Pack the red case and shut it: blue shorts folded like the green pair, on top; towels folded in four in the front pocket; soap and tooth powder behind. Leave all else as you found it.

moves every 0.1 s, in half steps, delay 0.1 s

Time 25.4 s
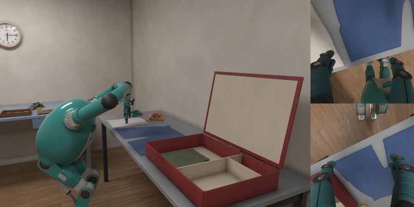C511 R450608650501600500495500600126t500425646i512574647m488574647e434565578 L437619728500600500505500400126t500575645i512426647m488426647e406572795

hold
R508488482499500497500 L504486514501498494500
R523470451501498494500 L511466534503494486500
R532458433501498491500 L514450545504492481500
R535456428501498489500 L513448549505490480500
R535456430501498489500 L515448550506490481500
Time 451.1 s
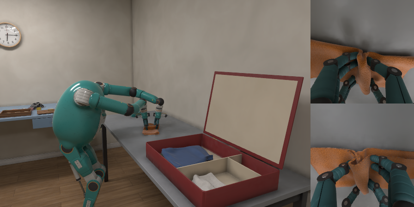C511 R481652739516599502490500600036t500473645i512525645m488527646e450596666 L502654740487599499510500400014t500516643i512485645m488484645e449579781

Rt500526490i500480495m500480494 Lt500510502i500490502m500491501
Rt500516494i500486497m500486496 Lt500509502i500490502m500491501
Rt500505500i500494500m500494500 Lt500508501i500490502m500493501
Rt500503500i500496500m500497500 Lt500504501i500493502m500497501
Rt500500501i500498501m500499501 Lt500498500i500499501m500501500
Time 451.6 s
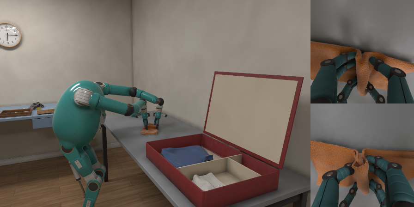C511 R481652739515599502490500600013t500485643i512515644m488515645e450597666 L502654740487599499510500400033t500526645i512478645m488475646e449579781

Rt500495502i500504502m500504501 Lt500489498i500506500m500507499
Rt500492503i500507503m500507502 Lt500482494i500512497m500513496
Rt500492502i500508502m500507501 Lt500481493i500514496m500514496
Rt500493502i500509503m500506502 Lt500491497i500508498m500508498
Rt500494501i500509503m500506501 Lt500498500i500504500m500503500
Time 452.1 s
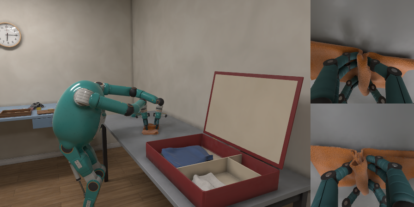C511 R481652739516599502490500600025t500478645i512518645m488521646e450596666 L502654740486599499510500400011t500513642i512486644m488485644e449579781

Rt500495501i500509503 Lt500500501i500501501m500500501
Rt500499500i500505502m500501500 Lt500501501i500501501m500500501
Rt500507498i500498500m500495499 Lt500502501i500499501m500499501
Rt500515495i500492498m500489497 Lt500505502i500496502m500497501
Rt500521492i500486496m500483495 Lt500506502i500494502m500495501
Rt500516494i500488497m500487496 Lt500506502i500494502m500495501
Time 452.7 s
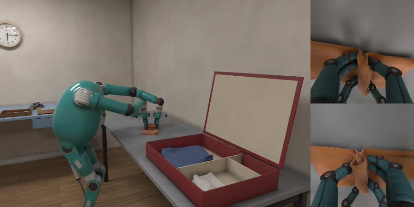C511 R481652739515599502490500600015t500484643i512516644m488517645e450596666 L502654740487599499510500400017t500518644i512485645m488483645e449579781

Rt500511496i500491498 Lt500502501i500497502m500498501
Rt500509498i500493499m500494499 Lt500496499i500501501m500503500
Rt500507498i500494499m500495499 Lt500491497i500505499m500507498
Rt500506498i500495499m500496499 Lt500488496i500507498m500509497
Rm500495499 Lt500488496i500508498m500509497
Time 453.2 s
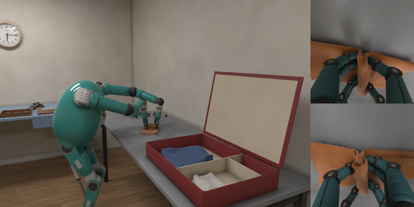C511 R481652739515599502490500600012t500486643i512514644m488514645e450596666 L502654740487599499510500400014t500516644i512485645m488485645e449579781

Rt500509497i500492499m500492498 Lt500487495i500510497m500510497
Rt500513495i500490498m500490497 Lt500485493i500512496m500512496
Rt500521490i500483494m500484493 Lt500480490i500517494m500516494
Rt500522489i500482493m500483493 Lm500516493
Rt500522489m500483493 Lt500479489i500517493m500516493
Rm500483493 Lm500516493
hold
Rt500522488i500482493
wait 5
R501490498 L500490500
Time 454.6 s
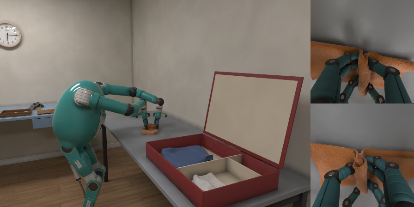C511 R481652739515599502490500600009t500487644i512513645m488513645e450596666 L502654740487599499510500400007t500512643i512488644m488488645e449579781

R501474498 L501474498
R502466501m500483493 L501466498t500479489i500517493
R499468502 L500466500m500517493
R499470502 L499470502
R500468500t500523488 L500468500
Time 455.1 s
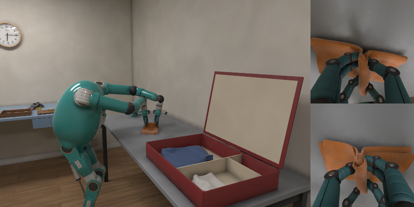C511 R481644739516599501491500600008t500487644i512512645m488512645e451593666 L502646740486599499510500400007t500512643i512488644m488488645e449575782

R502456497 L501456498
R503444495 L500444496
R503438495 L501438494
R503438495 L501438494
R503438495 L503438495
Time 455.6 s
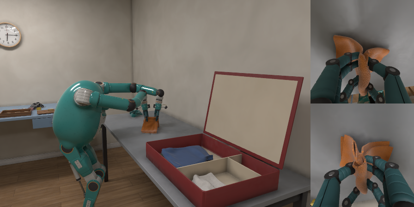C511 R482629737516599502490500600008t500487644i512512645m488512645e454586665 L503631739487599499510500400007t500512643i512489644m488489645e450567783

R502438497e511462497 L501438494
R503438495 L501438494
R502440492500498500500e510456494 L501440494499498502500
R503450483497486501500e512454484 L501450494497486501500
R504466472493474500500e516456472 L501466494494474499500
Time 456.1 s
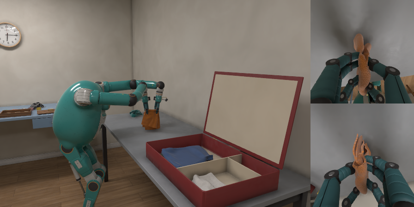C511 R482613735516599502486501599008t500487644i512512645m488512645e457575663 L503615737487599497514499401007t500512643i512489644m488489645e450559782

R506474469491468499500e515460465 L500476493493468500500
R507472467492466498500e515458465 L500472493491466499500
R507470467494464499500e511458465 L500468493492466498500
R506472469494466499500e509470468 L498474492494466499500t500478488
R506472469492466498500m500483492e506478469 L496472491495466497500i500516493
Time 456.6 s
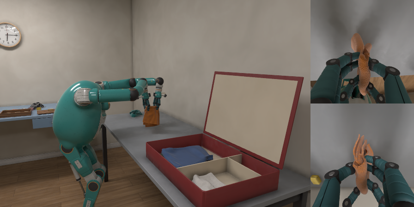C511 R484605726517598500457508590007t500487644i512512645m488511645e460564654 L503607735491599487544492410006t500512643i512489644m488489645e448557786

R507474467492466498500i500482492e508482470 L496476491493466496500
R509470468493466496500e505470466 L496470491493466496500
R511474469493466496500e504464465 L494474490495466497500
R512478470493466496500e502470469 L497478489494466494500
R513488473493468496500 L498490492494468494500
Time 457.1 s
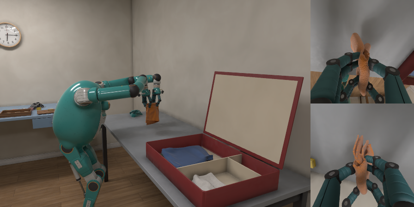C511 R487598718521598500431515571007t500488643i512512645m488511645e461557645 L502601732500598480569485429006t500512643i512490644m488489645e445554791

R517490475492468493500 L500490493492468493500
R518492473493468492500 L501490491492468493500
R518490473495468493500 L499490490495468493500
R517490475495468493500 L499490490495468493500
R517490475495468493500 L497490489495468493500
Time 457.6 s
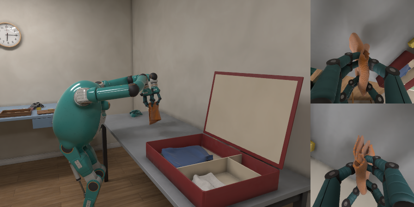C511 R491596711528596502415524547006t500488643i512512645m488511645e462556638 L502598729513596476585476453006t500512643i512490644m488489645e441552795

R518490476495468493500 L497490489498468492500
R518490476496468491500 L498490487498468492500
R518490476496468491500 L498490487496468491500
R518490476498468492500 L496492486498466492500
R520490477498468492500 L496490486498466492500e498480496
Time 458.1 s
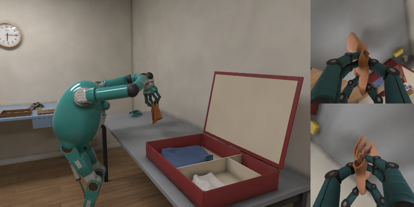C511 R496593705534594508407532519006t500488643i512512645m488511645e462555629 L501595725528594479593468481006t500512643i512490644m488489645e440550797

R520490477499470490500 L497490485499468490500
R519490479499470490500 L497490485501468491500
R519490479499468490500 L497492482501468491500
R521490480501468491500 L497490482501468491500
R521490480501468491500 L495490481502466492500
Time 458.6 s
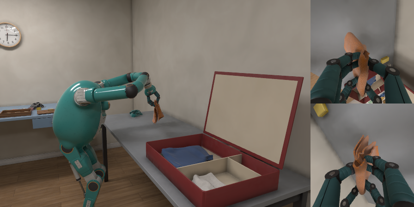C511 R502590700538591518409540491006t500488643i512512645m488511645e461556619 L501592721541590488591460508006t500512643i512490644m488489645e441545793

R521490480501468491500 L495490481503466490500
R521490480503468490500 L498490480503468490500
R522490482503468490500 L498490480503468490500
R522490482503468490500 L497490477502468492500
R521488484502470492500 L497492477504470493500
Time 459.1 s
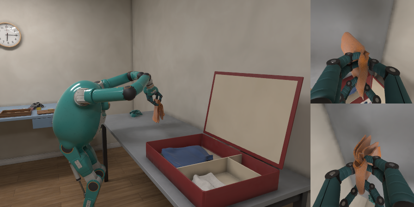C511 R507587696539587531419548466006t500489643i512512645m488511645e459558610 L500589715550587503581452533006t500512643i512490644m488489645e445541784

R513494489503482495500 L498494487503480495500
R506498494
hold
L499500502
hold
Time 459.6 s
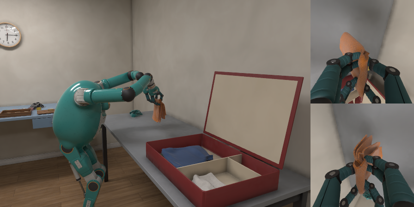C511 R508586694538586535423550460006t500489643i512512645m488511645e458559608 L500589713551585508577450540006t500512643i512490644m488489645e446540780

hold
hold
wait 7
B501498500
B502496500
B503494500
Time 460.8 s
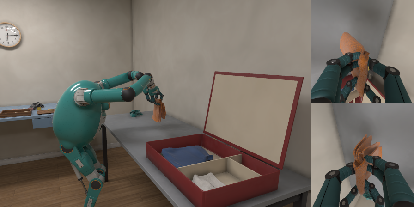C511 R508586694538586535423550460006t500489643i512512645m488511645e458559607 L500589713551585508577450540005t500512643i512490644m488489645e447540779

B503492500
B504490500
B504488500
B505486500
B506485500
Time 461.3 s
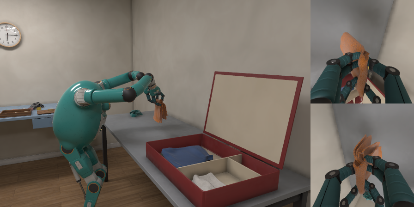C511 R511586689538586535423550460006t500489643i512512645m488511645e461559601 L502589708551585508577450540005t500512643i512490644m488489645e449540773

B507483500
B508481500
B509480500
B509478500
B509477500
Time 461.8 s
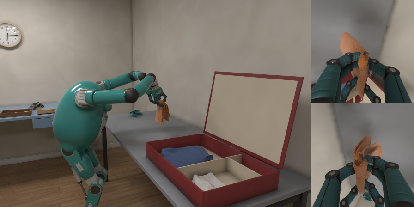C511 R516586679538586535423550460006t500489643i512512645m488511645e466559591 L507589698551585508577450540005t500512643i512490644m488489645e454540763

B510475500
B511474500
B511472500
B512471500
B512469500
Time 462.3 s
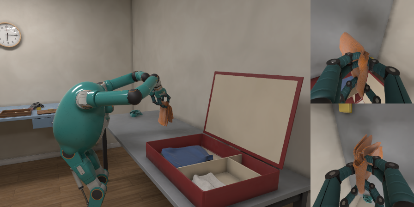C511 R522587665538586535423550460006t500489643i512512645m488511645e472559577 L513589684551585508577450540005t500512643i512490644m488489645e461540749

B513468500
B513467500
B514466500
B514465500
B515464500
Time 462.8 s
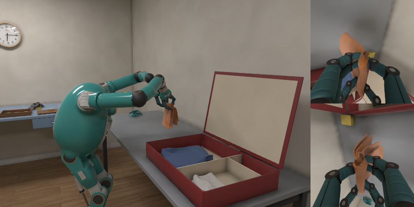C511 R530586648538586535423550460006t500489643i512512645m488511645e481559559 L521589667551585508577450540005t500512643i512490644m488489645e469540731

B515463500
B515462500
B516462500
B516461500
B516460500
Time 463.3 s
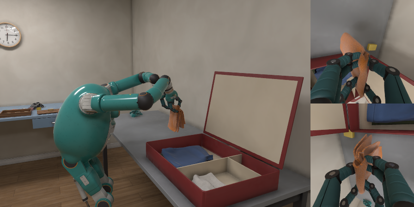C511 R540586628538586535423550460006t500489643i512512645m488511645e490559539 L531589647551585508577450540005t500512643i512490644m488489645e479540711

B516460500
B516460500
B517459500
B517459500
B517459500
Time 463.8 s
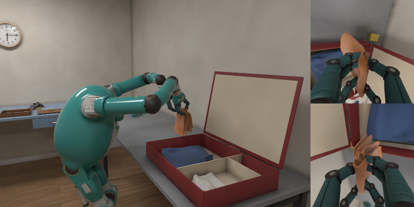C511 R550586607538586535423550460006t500489643i512512645m488511645e501559518 L541589625551585508577450540005t500512643i512490644m488489645e489540690

B516459500
B516459500
B517459500
B517459500
R503500499 B516459500
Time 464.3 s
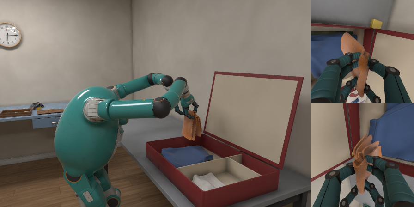C511 R560586585538586535423550460006t500489643i512512645m488511645e511559496 L551589604551585508577450540005t500512643i512490644m488489645e499540668

B516460500
B516461500
B516461500
B516462500
B515463500
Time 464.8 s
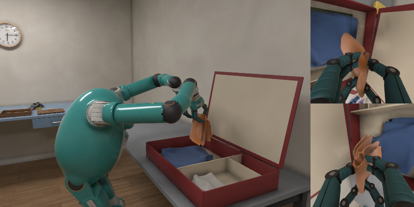C511 R570586564538586535423550460006t500489643i512512645m488511645e521559475 L561589583551585508577450540005t500512643i512490644m488489645e509540647

B515463500
B514464500
B514465500
B514466500
B513467500
